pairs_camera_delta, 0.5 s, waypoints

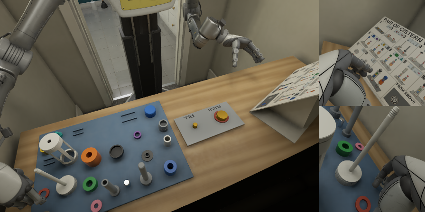R -378 264 511, 4 61 79, 78 48 -40, 37, tips 13 14 127, 16 87 128, 7 47 80, -11 43 71. L 390 -198 727, 25 95 -17, -96 23 -13, 104, tips 9 10 133, 25 -112 135, 6 -113 135, -11 -113 131. Base. Camera 600, -3 -61 -79

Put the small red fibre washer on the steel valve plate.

R: position x=+4 y=+22 z=+27 grip=-8 thumb thumb_x=+1 thumb_y=+5 thumb_z=-3 index index_x=+0 index_y=-6 index_z=-5 middle middle_x=+0 middle_y=+0 middle_z=+0 ring ring_x=+0 ring_y=+1 ring_z=+0 | L: position x=+0 y=+0 z=+0 index index_x=+0 index_y=+0 index_z=+0 middle middle_x=+0 middle_y=+0 middle_z=+0 | base forward=+0 left=+0 turn_left=+0.0
